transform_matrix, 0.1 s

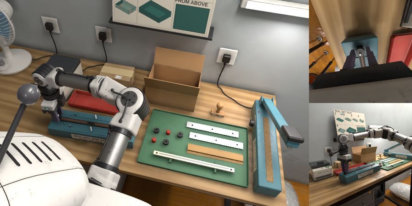R 643 309 78, -1 0 -100, 99 17 -1, 32. Base. Camera 58 -219 945, 66 14 -74, 26 -97 5
matrix: -0.167 0.986 -0.009 0.643 0.986 0.167 -0.001 0.309 0.000 -0.009 -1.000 0.078; gripper: 0.032
base: 0.000 0.000 0.000

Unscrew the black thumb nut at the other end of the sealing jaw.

matrix: -0.457 0.889 -0.009 0.643 0.890 0.457 -0.004 0.309 0.001 -0.009 -1.000 0.078; gripper: 0.016
